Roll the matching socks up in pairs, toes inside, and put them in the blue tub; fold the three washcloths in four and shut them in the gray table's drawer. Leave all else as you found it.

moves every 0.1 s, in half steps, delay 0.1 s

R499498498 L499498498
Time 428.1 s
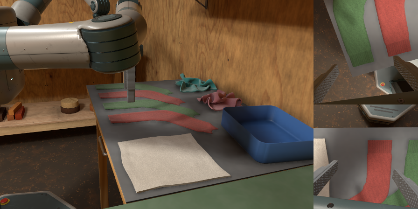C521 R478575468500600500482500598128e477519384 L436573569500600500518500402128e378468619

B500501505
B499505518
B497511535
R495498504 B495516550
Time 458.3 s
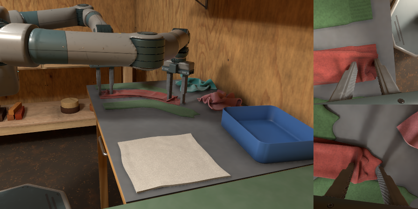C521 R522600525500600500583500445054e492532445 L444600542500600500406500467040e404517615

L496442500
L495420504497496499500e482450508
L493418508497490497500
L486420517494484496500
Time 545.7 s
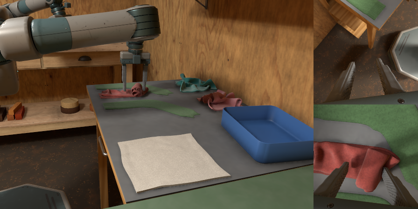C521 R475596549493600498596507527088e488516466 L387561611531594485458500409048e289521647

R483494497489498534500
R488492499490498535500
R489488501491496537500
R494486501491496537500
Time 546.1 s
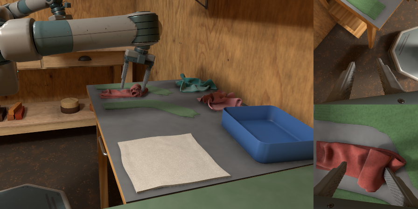C521 R473595549473596492592528527088e488521469 L387561611531594485458500409048e289521647

R496484502490496535503
R498488501492498526500
hold
hold
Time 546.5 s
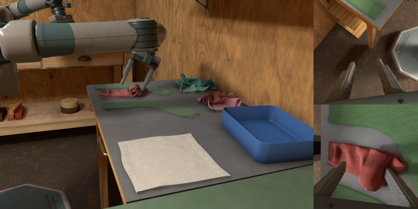C521 R473593549458590487586543527091e487525474 L388562611531594485458500409048e289521647

hold
hold
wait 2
R489494496
R481490493
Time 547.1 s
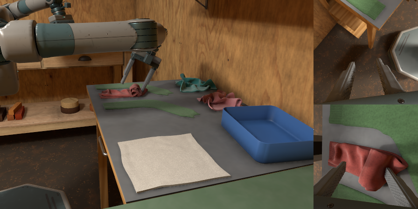C521 R472593549458590487586544527091e487525474 L387561611531594485458500409048e289521647

R474486492
R472484491
R471484489
R471486489
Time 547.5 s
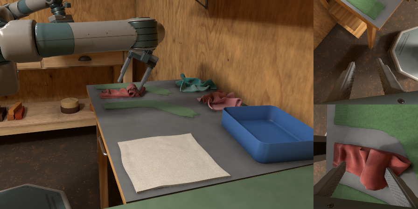C521 R468591548458590487586544527091e487523472 L387561611531594485458500409048e289521647

R471488489
R469490490e500490500
R469492490500498500500
R468494488
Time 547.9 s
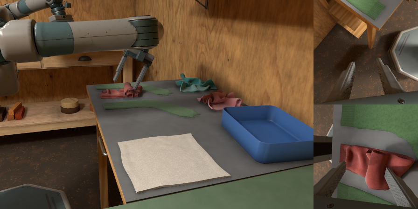C521 R463589547458590487586544527091e488522471 L387562611531594485458500409048e289521647

R467494487
R469496486501498502500
R469496486501496502500
R470498487
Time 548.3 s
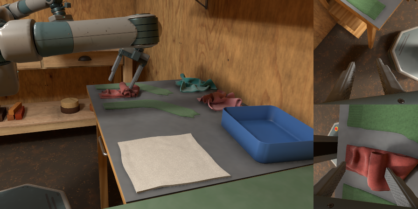C521 R458589545458590487585544528091e488521469 L387561611531594485458500409048e289521647

R470498487500496500500
R469498486
R469498486500496500500
R469498486
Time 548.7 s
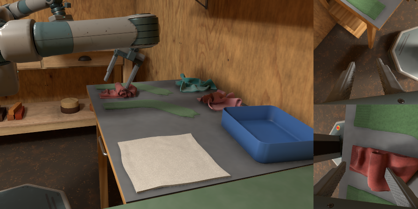C521 R453589543459590486585544530091e488521468 L387561611531594485458500409048e289521647

R469498486500496500500
R469500486500496500500
R469500486500496500500
R472502487500496500500
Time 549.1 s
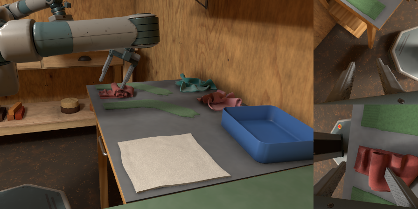C521 R449589541459590485584543532091e488521468 L387561611531594485458500409048e289521647

R479500488
R488500492
R494498496499498503500
hold
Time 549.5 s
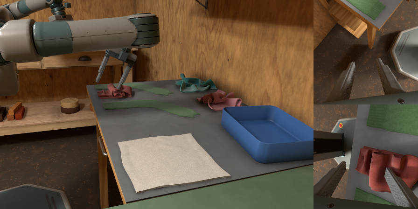C521 R446589540460590484584543533091e488521467 L387561611531594485458500409048e289521647

hold
R498500496500500500500
hold
hold
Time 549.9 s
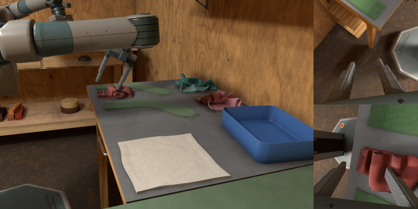C521 R446589540459590484583544533091e488521468 L387562611531594485458500409048e289521647

hold
R502496499502502499500
R508490503506506489500
R518482505510512478500
R532490507512512468500
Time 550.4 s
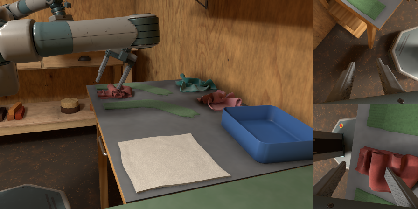C521 R447589541462591486585541532091e488519466 L388562611531594485458500409048e289521647

R542502509513510465495e497458488
R542520509511506466500
R536530507510502469500
R523536502509500476500
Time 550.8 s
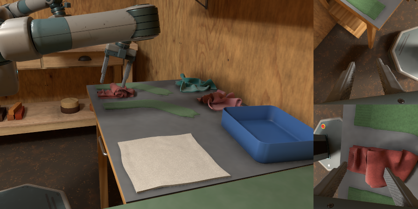C521 R453590543479597493593522529086e488513465 L387561611531594485458500409048e289521647

R512536501507500481496
R505530497505500487500
R502524499504500489492
R501516497502500495500
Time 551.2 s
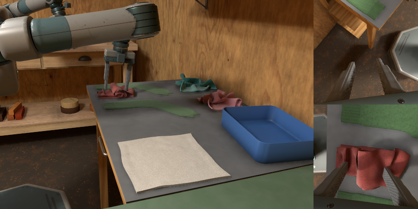C521 R455595543489599497595511530074e488514465 L387561611531594485458500409048e289521647

R499510498500500500491
hold
R501502497498500505492
R501500497498500505500
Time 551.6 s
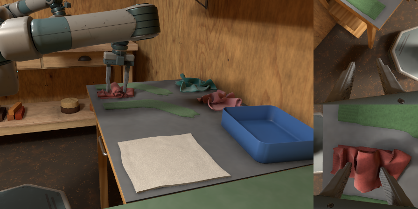C521 R455597543490599497595510530057e488515465 L387561611531594485458500409048e289521647

R502502499498500505491
R502502499498500505500
R502500499498500505490
R504500498499500507500
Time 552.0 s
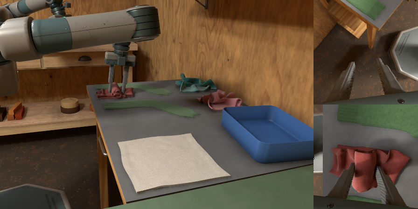C521 R456598543487599496594514530039e488516466 L387561611531594485458500409048e289521647

R504500498499500507492
R506500499
R506500499498500505490
R507500501498500505500
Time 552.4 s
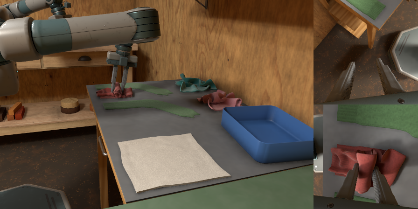C521 R457598543484599495594517530022e488517465 L387561611531594485458500409048e289521647

R506500499498500505500
R504500500
hold
hold
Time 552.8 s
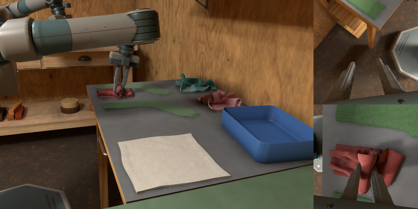C521 R458598544481598494593520530022e488518466 L387561611531594485458500409048e289521647

hold
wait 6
R504494498506500489500
R509490500509498476500
R512486501513498465500
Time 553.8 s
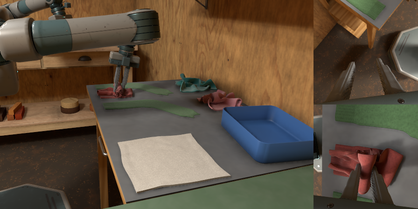C521 R458597544484599495594517530022e488516465 L388562611531594485458500409048e289521647

R512486503513498461500
R512488503515498460500
R512492503515498460500
R512494503515498460500e488464517
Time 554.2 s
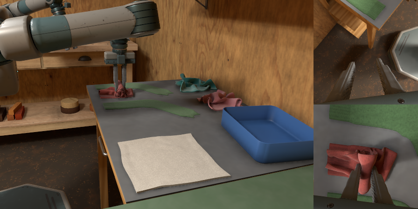C521 R460596545505600502595495532021e487510466 L387561611531594485458500409048e289521647

R512496503513498461500
R514494502513498461500
R515494504513498461500
R515494504515498460500
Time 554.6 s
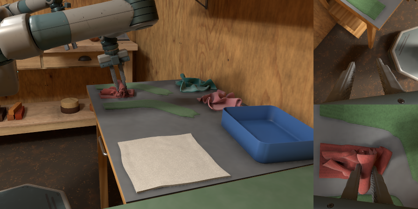C521 R462595545527596509591472531021e485505469 L387562611531594485458500409048e289521647

R513494505515498460500
R512494503515498460500
R511492504515498460500
R511494504515500460500e484500551
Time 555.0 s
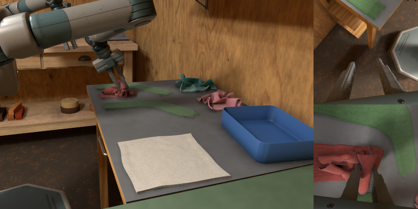C521 R465595546547586517581450529021e483504475 L387561611531594485458500409048e289521647

R510496502515500460500e480504558
R510496502515498460500
R508498503515498460500
R507500501514498463500
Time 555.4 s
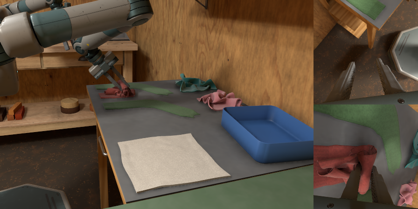C521 R467594547565572524568431525021e480505485 L387562611531594485458500409048e290521647

R507500501514498463500
R504498500510500473500
R502498499506500484500
hold
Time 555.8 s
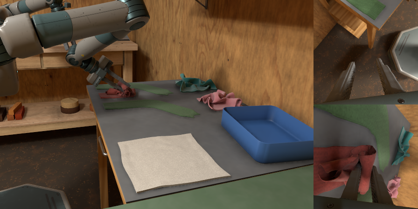C521 R468594548577557529554418520021e477509493 L387561611531594485458500409048e290521647

hold
hold
hold
R497494497499500503515
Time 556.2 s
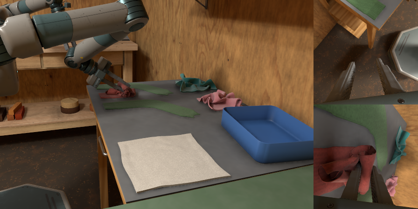C521 R468594548578556529552417520021e477510493 L387561611531594485458500409048e290521647

R494488496498500505529
R490488493496500511500
R485496492494500516515
R480494490492500526500
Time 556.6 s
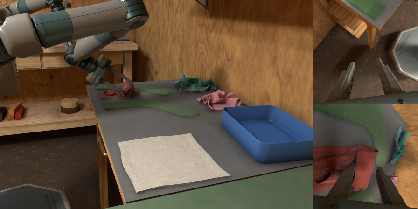C521 R468591548576558528555419520062e477507491 L387561611531594485458500409048e290521647

R469502486488500536516
R466498485484502542500e517472446
R464504484483502545509e517476446
R473498488483502545500
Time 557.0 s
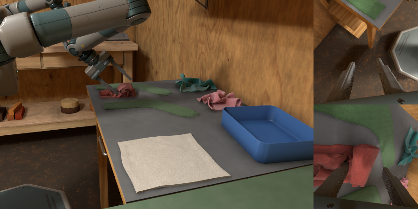C521 R463591546563574523570433525085e480503483 L387562611531594485458500409048e290521647

R481496491485502544508
R491494495485502544500
R497494497485504544506
R500494500486504546500
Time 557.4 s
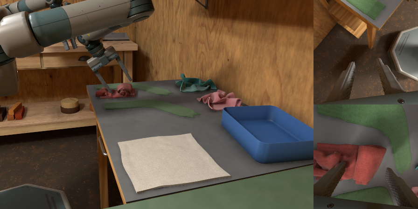C521 R461591545543589514584455529099e483501474 L387561611531594485458500409048e289521647

R501492502488504545507
R503492501487502543500
R504492500487502543500
R503494501487502543500
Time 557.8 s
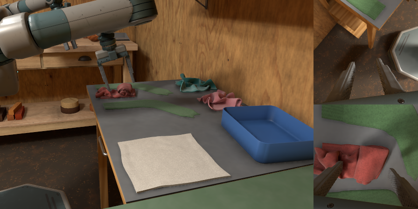C521 R461590545519598506593480530106e485504467 L387561611531594485458500409048e289521647

R504496500487502543500e511530486
R505494502487500543500
R507494501487500543500
R507494501487500543500
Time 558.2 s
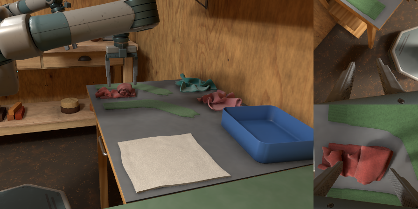C521 R462589546495600498595506530106e487509465 L387561611531594485458500409048e289521647

R510494502489500543503
R512496501488500541500
R512494501487500539500
R509496500491500528500
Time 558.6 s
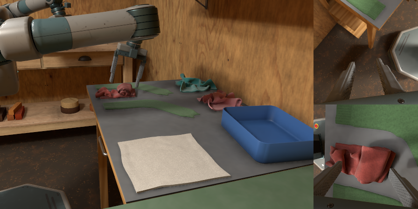C521 R464589546471595491591530529109e488516467 L387561611531594485458500409048e289521647

hold
hold
hold
R498498496500500500500
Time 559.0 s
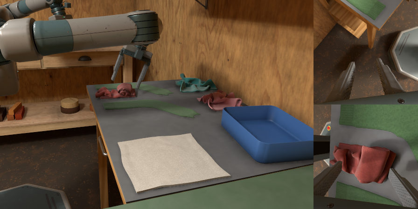C521 R465588547464593489588537528109e488519469 L387561611531594485458500409048e289521647

hold
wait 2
R492500497499500503491
R482502495497500508500
R475500494
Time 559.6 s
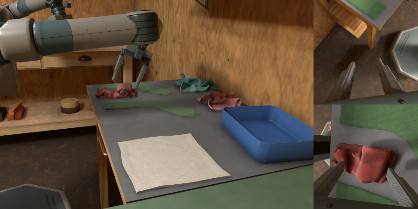C521 R464589547463592489588539528100e488519469 L387561611531594485458500409048e289521647

R474498492
R473492490
R474490488
R474490488
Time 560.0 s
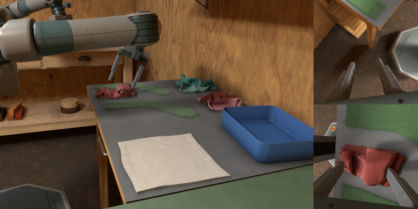C521 R460588545461591488587541528100e488519468 L387561611531594485458500409048e289521647

R475492489
R473496490
R472496491
R471496489
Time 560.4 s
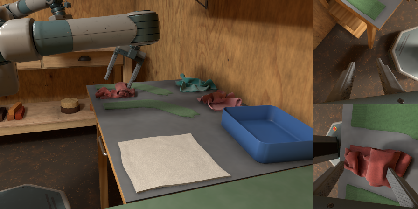C521 R455587544461591488587541528100e488519467 L387561611531594485458500409048e289521647

R473496488e499492498
R473498488
R473498488
R473498490
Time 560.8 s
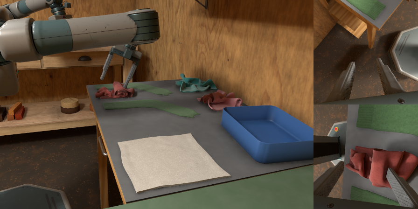C521 R451587543461591488587541528100e488517467 L387562611531594485458500409048e289521647

R473498488
R473500488
R475500489
R483500492
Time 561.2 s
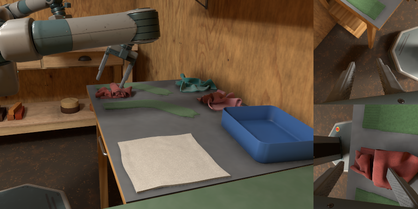C521 R447587541461591488587541528100e488517466 L387561611531594485458500409048e289521647

hold
R496498495
hold
hold
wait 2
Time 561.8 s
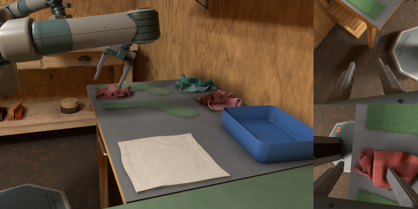C521 R446587541461591488587541528100e488517466 L387561611531594485458500409048e289521647

R514488502505500487500
R529482506508500474509
R547486511510500469500
R555500514509500472515
R559514519509500476500
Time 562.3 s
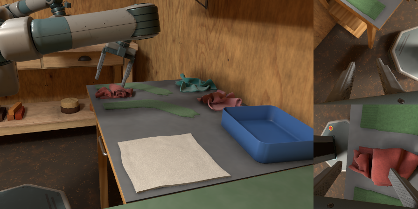C521 R450585542473596491591529529117e488512465 L387561611531594485458500409048e289521647

R557524518508500479500
R542530514505500482500
R525534506
R512538501
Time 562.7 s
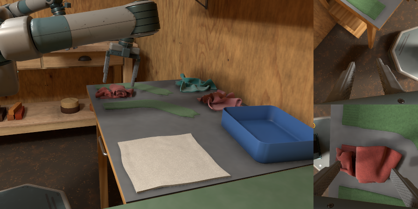C521 R459590545484599495594517530116e487512466 L388562611531594485458500409048e289521647

R504540500503500497500
R502536499e502514504
R504528498501500497492
R504516498500500500500
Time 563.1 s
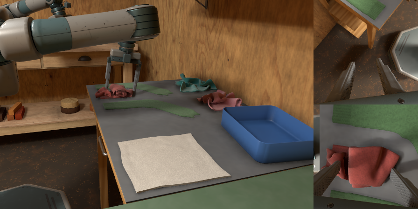C521 R460596546486599496594515530116e488515466 L388561611531594485458500409048e289521647

R504508500499500503492
R504504500500500504500
R506502499500500504491
R508500498498500505500
